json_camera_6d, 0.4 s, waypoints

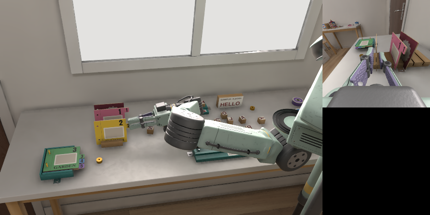R -110 56 1147, -97 24 -7, -18 -49 85, 14. Base. Camera 815, 2 -81 -58
{"arm": {"position": [-0.110, 0.056, 1.147], "rotation": [-0.164, -0.838, -0.520, -0.183, -0.492, 0.851], "gripper": 0.014}, "base": [0.000, 0.000, 0.000]}

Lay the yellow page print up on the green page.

{"arm": {"position": [-0.138, 0.075, 1.151], "rotation": [-0.161, -0.838, -0.522, -0.177, -0.496, 0.850], "gripper": 0.014}, "base": [0.000, 0.000, 0.000]}
